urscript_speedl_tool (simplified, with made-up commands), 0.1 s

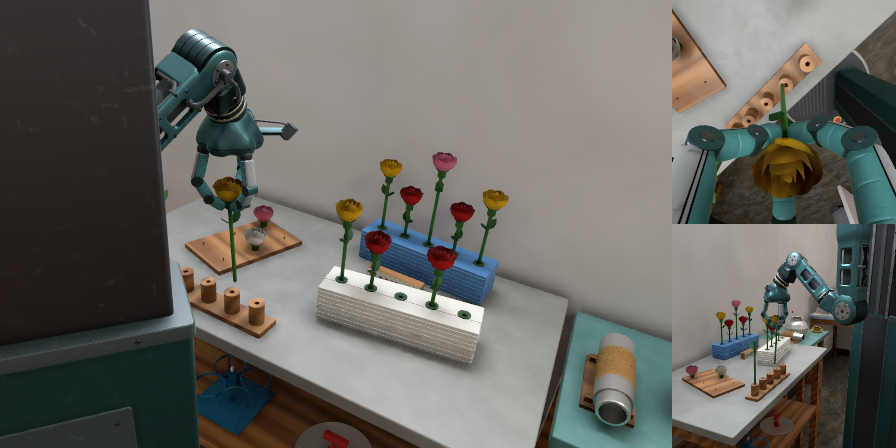R -140 359 741, 0 100 0, -26 0 -97, 10, tips 0 -11 147, 11 6 147, -14 8 148. Base. Camera 583, 4 46 89, 100 -8 0

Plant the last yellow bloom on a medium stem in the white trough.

speedl(in_tool([0.093, -0.023, -0.094, -0.04, 0.04, -0.09]), a=5)
rq_move(255)
set_thumb([0.000, 0.000, 0.000])
set_index([0.017, 0.011, 0.008])
set_middle([-0.011, 0.005, 0.012])
set_base([0.000, 0.000, 0.00])
